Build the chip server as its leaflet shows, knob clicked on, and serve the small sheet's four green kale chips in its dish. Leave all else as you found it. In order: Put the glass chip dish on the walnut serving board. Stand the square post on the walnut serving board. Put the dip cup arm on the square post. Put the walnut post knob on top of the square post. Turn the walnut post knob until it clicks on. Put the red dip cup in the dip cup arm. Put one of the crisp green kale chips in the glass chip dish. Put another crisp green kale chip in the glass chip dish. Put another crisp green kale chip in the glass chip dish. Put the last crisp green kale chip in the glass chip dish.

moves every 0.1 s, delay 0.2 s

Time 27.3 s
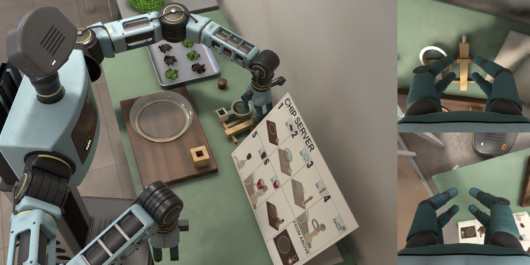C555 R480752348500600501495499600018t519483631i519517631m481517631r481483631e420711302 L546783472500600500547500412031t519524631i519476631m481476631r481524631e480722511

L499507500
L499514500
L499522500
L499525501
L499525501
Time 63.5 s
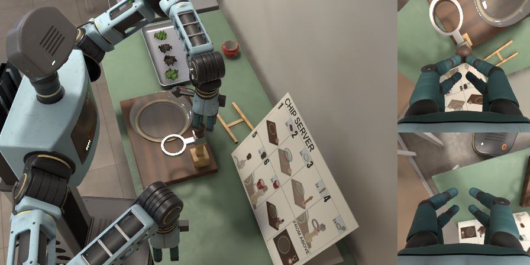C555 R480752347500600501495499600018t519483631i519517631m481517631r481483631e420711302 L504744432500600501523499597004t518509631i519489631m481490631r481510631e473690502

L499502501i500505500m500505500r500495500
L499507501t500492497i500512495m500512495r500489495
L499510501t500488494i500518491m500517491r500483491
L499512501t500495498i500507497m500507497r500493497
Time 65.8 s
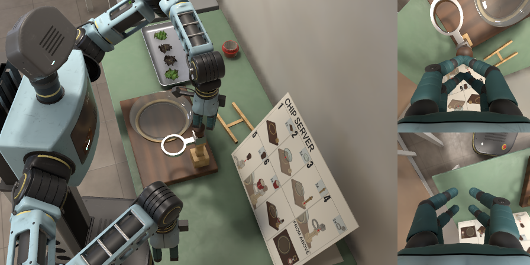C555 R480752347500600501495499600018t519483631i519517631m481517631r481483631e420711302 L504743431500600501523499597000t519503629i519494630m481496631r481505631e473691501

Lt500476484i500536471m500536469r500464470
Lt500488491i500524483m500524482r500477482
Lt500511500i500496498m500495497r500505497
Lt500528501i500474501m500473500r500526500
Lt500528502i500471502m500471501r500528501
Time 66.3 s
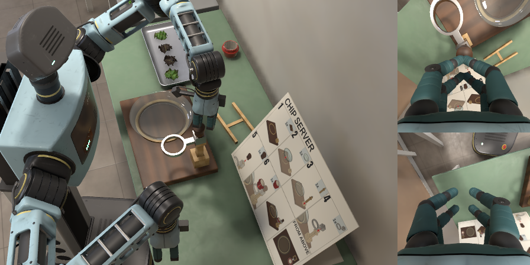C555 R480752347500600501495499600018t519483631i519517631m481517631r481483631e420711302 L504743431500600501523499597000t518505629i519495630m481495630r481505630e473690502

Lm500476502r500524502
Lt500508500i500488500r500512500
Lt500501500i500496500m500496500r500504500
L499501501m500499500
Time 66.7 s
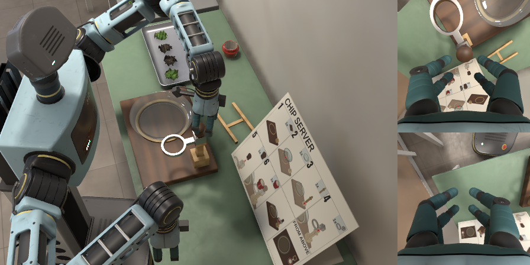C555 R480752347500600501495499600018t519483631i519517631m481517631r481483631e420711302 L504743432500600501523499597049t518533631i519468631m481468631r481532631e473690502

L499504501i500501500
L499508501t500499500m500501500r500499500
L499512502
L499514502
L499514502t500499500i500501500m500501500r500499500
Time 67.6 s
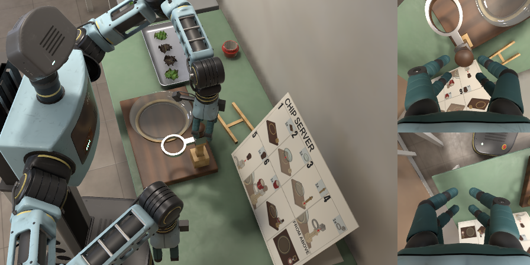C555 R480752347500600501495499600018t519483631i519517631m481517631r481483631e420711302 L504749432500600501523499597047t518532631i519468631m481468631r481532631e474693502

hold
hold
Lt500494500i500506500m500506500r500494500
Lt500488500i500512500m500512500r500488500
Li500512500m500512500
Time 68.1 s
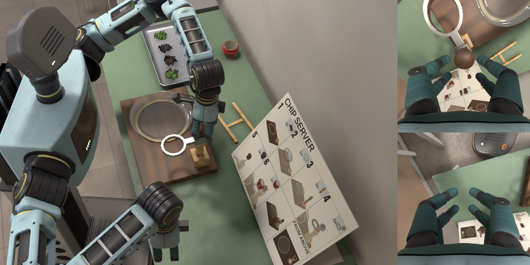C555 R480752347500600501495499600018t519483631i519517631m481517631r481483631e420711302 L504750432500600501523499597047t518531631i519468631m481468631r481532631e474693502

Lt500496499i500506498m500507498r500494499
Lt500488496i500519493m500519493r500482494
Lt500477490i500535482m500532483r500468484
Lt500472486i500542475m500536477r500463477
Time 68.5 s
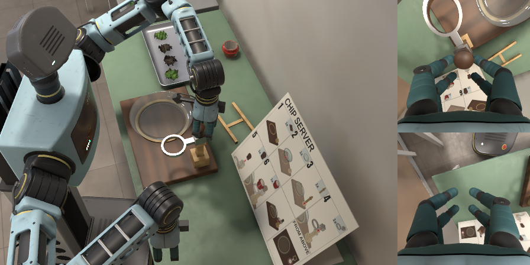C555 R480752347500600501495499600018t519483631i519517631m481517631r481483631e420711302 L504750432500600501523499597031t518523631i519476631m481480630r481521630e474693502

L499498501i500540476m500524484r500475484
L499496501t500472487i500541477m500521487r500479487
Lt500474489i500540479m500519489r500480489
Li500539479r500481489
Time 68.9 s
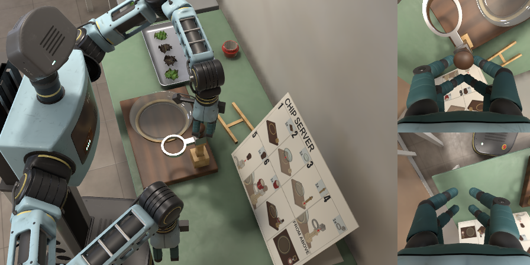C555 R480752347500600501495499600018t519483631i519517631m481517631r481483631e420711302 L504750432500600501523499597027t518521630i519478630m481496624r481506624e474693502

Lt500476490i500538481m500517490r500482490
Lt500477491i500536482m500516491r500484491
Lt500479492i500534484m500514492r500486492
Li500532485m500512493r500487493
Lt500481494i500530487m500510495r500489495
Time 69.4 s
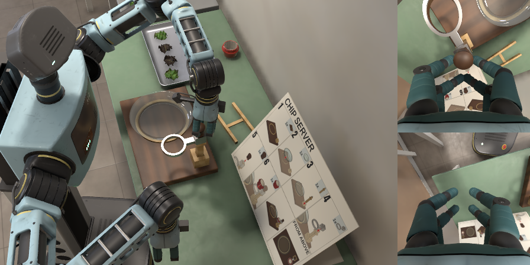C555 R480752347500600501495499600018t519483631i519517631m481517631r481483631e420711302 L504749432500600501523499597027t518521630i519478631m481495625r481506626e474693502

L499501501t500482494i500529488r500490495
L499502501m500509496r500491495
L499503501t500483494i500527489m500508496r500492496
Lt500484495i500526490m500507497r500493497
Li500525491m500506497r500494497
Lt500485495i500524491m500505497r500495497
hold
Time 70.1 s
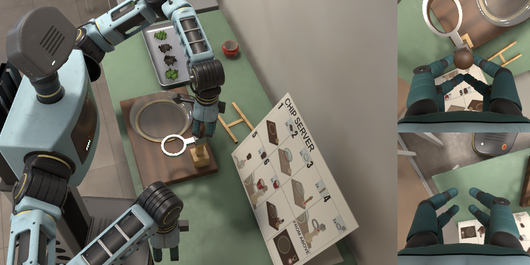C555 R480752347500600501495499600018t519483631i519517631m481517631r481483631e420711302 L504750432500600501523499597028t518521630i519477631m481494626r481507626e474693502

Lt500486496i500523492m500504498r500496498
Lt500489497i500518495m500503499r500497499
Lt500496499i500506499m500501500r500499500
Lt500501500i500499500m500499500r500501500
Lt500503500i500497500m500497500r500503500
Lt500505500i500495500m500495500r500505500
Lt500518500i500483499m500476504r500524503
Lt500516500i500486500m500474504r500525504
Lt500510500i500491500m500476504r500523503
Lt500502500
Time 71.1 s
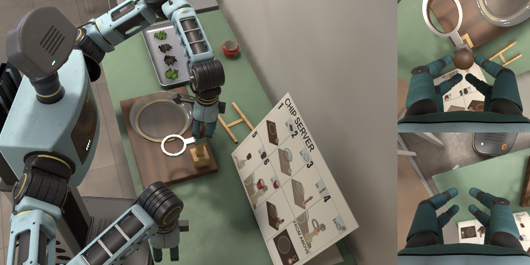C555 R480752347500600501495499600018t519483631i519517631m481517631r481483631e420711302 L504750431500600501523499597049t518533631i519467631m481482628r481519629e474693502

Lm500492501r500507501
L499498502
L499489502
L499479504r500501500
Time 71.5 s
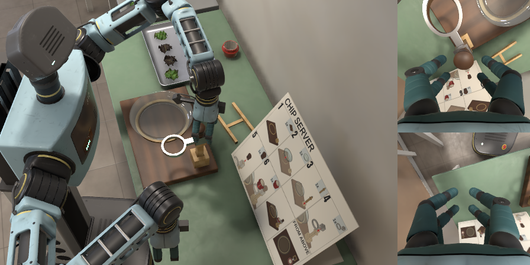C555 R480752347500600501495499600018t519483631i519517631m481517631r481483631e420711302 L504750432500600501523499597060t518539631i519462631m481464631r481536631e474693502

L501470515
L503468530
L507477550e484496535
L509490566
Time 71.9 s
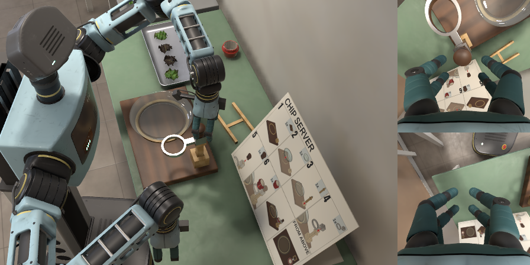C555 R480752347500600501495499600018t519483631i519517631m481517631r481483631e420711302 L505744433500600501522499597060t518538631i519462631m481462631r481537631e472691504

L511502577
L511511581
L511517582
L511520581
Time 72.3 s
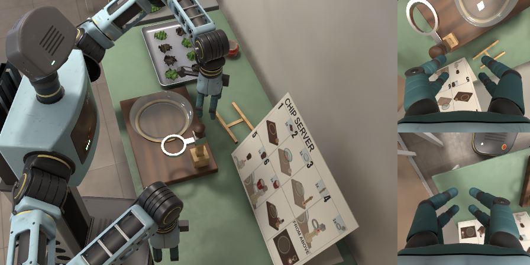C555 R480752347500600501495499600018t519483631i519517631m481517631r481483631e420711302 L508741452500600500523500597060t518538631i519462631m481462631r481538631e467693519

L511523581
L511524581
L512526581
L512527580e474522528
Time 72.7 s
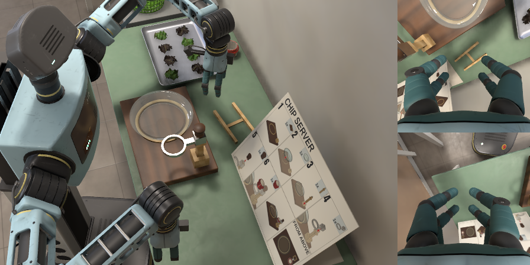C555 R480752348500600501495499600018t519483631i519517631m481517631r481483631e420711302 L512747476500600500523500597060t518538631i519462631m481462631r481538631e459701534

L512528580
L512529579
L512529579
L513531579
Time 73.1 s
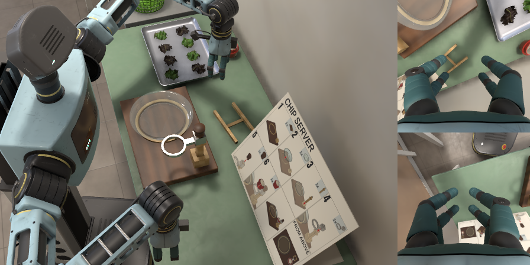C555 R480752348500600501495499600018t519483631i519517631m481517631r481483631e420711302 L517755501500600500523500597060t518538631i519462631m481462631r481538631e451708542

L513532579
L513532578
L514533578501500499500
L514533577e507508498
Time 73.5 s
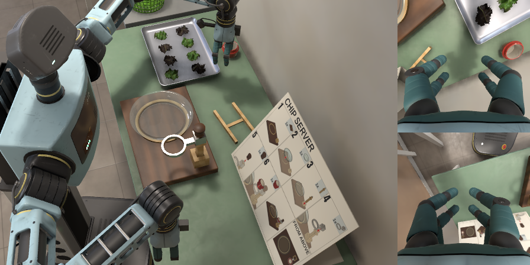C555 R480752348500600501495499600018t519483631i519517631m481517631r481483631e420711302 L521763521499600499523501597060t518538631i519462631m481462631r481538631e448712545

L514533573e513506494
L513531566
L512527552
L511521538
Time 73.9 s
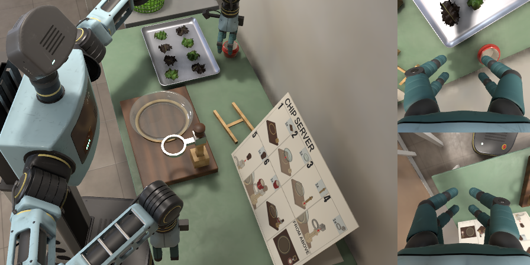C555 R480752348500600500495500600018t519483631i519517631m481517631r481483631e420711302 L525773544499600499523502597060t518538631i519462631m481462631r481538631e449716545

L508514522
L504507511
hold
hold
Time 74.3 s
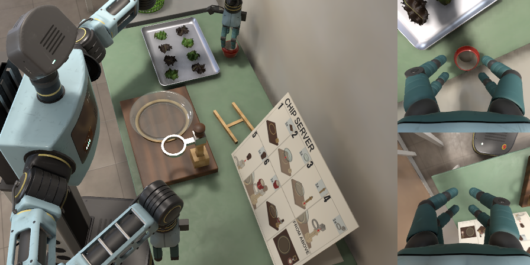C555 R480752348500600500495500600018t519483631i519517631m481517631r481483631e420711302 L529780558499600499523501597060t518538631i519462631m481462631r481538631e455718542

hold
hold
hold
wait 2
L499499498
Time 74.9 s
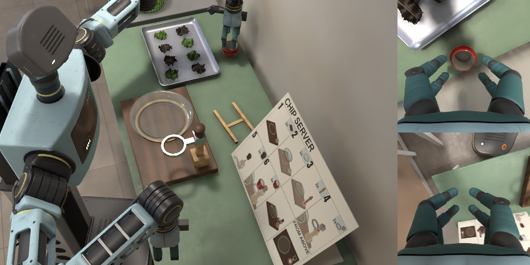C555 R480752348500600500495500600018t519483631i519517631m481517631r481483631e420711302 L530781559500600500523500597060t518538631i519462631m481462631r481538631e455718542

hold
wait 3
L499505499
L500510499
L500517499
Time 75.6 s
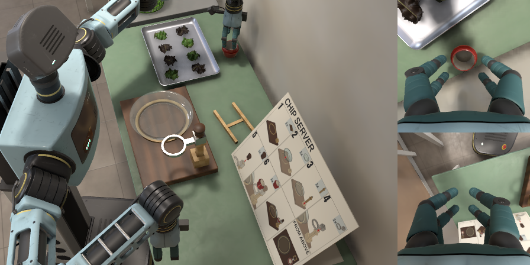C555 R480752348500600500495500600018t519483631i519517631m481517631r481483631e420711302 L530781559500600500523500597060t518538631i519462631m481462631r481538631e455718542

L500520499
L500520499
L499517499
hold
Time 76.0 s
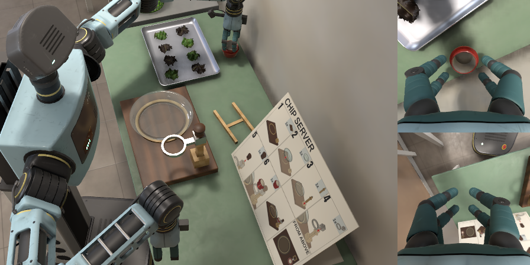C555 R480752348500600500495500600018t519483631i519517631m481517631r481483631e420711302 L530786558500600500523500597060t518538631i519462631m481462631r481538631e456720541

hold
hold
L499500500
hold
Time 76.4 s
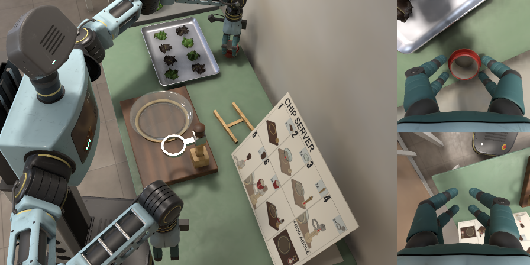C555 R480752348500600500495500600018t519483631i519517631m481517631r481483631e420711302 L530790558500600500523500597060t518538631i519462631m481462631r481538631e457721541

hold
Lt500494500i500506500m500506500r500494500
Lt500488500i500512500m500512500r500488500
Lt500497500i500504500m500505500r500495500
Lt500487497i500521495m500521495r500479495
Lt500497499i500504499m500504499r500496499
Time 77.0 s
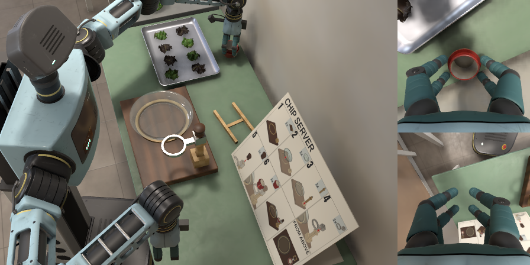C555 R480752348500600500495500600018t519483631i519517631m481517631r481483631e420711302 L530790558500600500523500597047t518531631i519468631m481469631r481531631e457721541

Lt500485497i500522494m500521494r500479494
Lt500475492i500536484m500535484r500465485
Lt500470489i500543478m500542478r500458479
L498497499t500473489i500541479m500541479r500460480
L497489497t500474491i500539482m500539482r500462482
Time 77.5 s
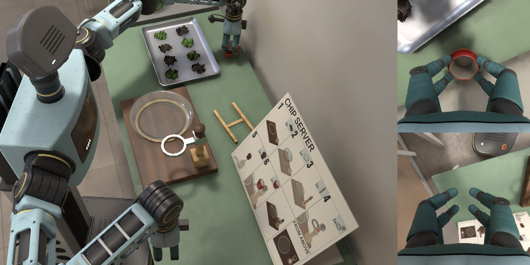C555 R480752348500600500495500600018t519483631i519517631m481517631r481483631e420711302 L530790558500600500523500597039t519528630i519472631m481473631r481526630e457721541

L494479492t500476491i500537483m500537483r500464483
L484470476t499477492i500536484m500536484r500465484
L473466459i500535485m500535484r500466485
L463466444t499478493m500534485r500467486
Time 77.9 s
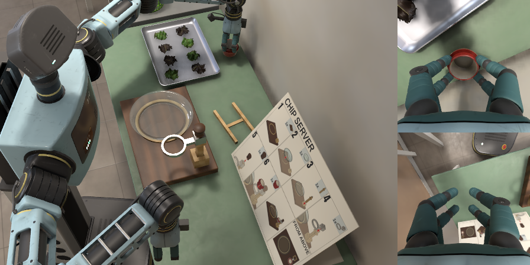C555 R480752348500600500495500600018t519483631i519517631m481517631r481483631e420711302 L529785556500600500523500597039t519527630i519472631m481473631r481526630e454719543

L458468435i500534486
L457470430
L457472428
L458473426499500500500t499479493m500533486r500468487
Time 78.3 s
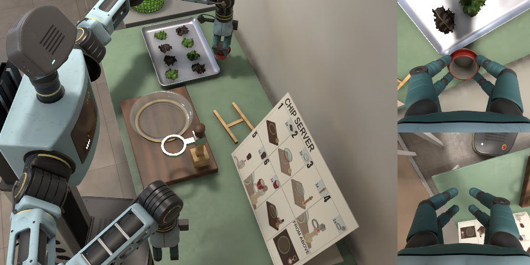C555 R480752348500600500495500600018t519483631i519517631m481517631r481483631e420711302 L519777542501600501522499597039t519527630i519472631m481473631r481526630e444718548

L459473425
L461474424e497491500
L463475424
L465476422500500500500
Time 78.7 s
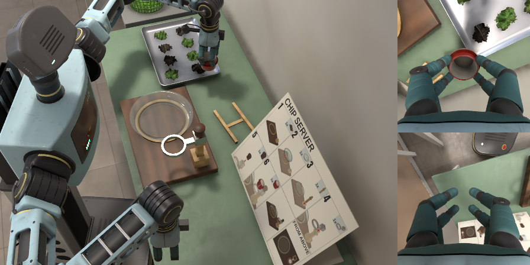C555 R480752348500600500495500600018t519483631i519517631m481517631r481483631e420711302 L506768517502600501522499597039t519527630i519472631m481473631r481526630e437719551

L466476422
L468477421
L471477420
L473478419e540463469
